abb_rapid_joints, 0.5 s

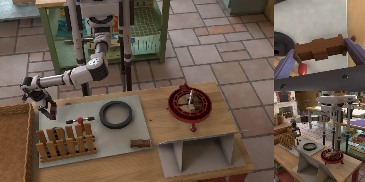R joints 3 99 104 102 80 93 -11, 551 -326 82, 1 33 -94, -100 3 0, 99. Torso joints 677. Base. Camera 1698 -50 1439, -66 11 -74, 16 99 0
MoveAbsJ [3.0,99.3,104.2,102.3,80.0,93.3,-11.3], vmax, fine, tool0;
g_MoveTo 99.2;
Set_torso [676.6];
Set_base [0.0,0.0,0.0];

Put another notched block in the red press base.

MoveAbsJ [-14.5,108.0,94.8,115.7,73.1,97.5,-7.2], vmax, fine, tool0;
g_MoveTo 89.5;
Set_base [-0.1,-0.1,0.0];
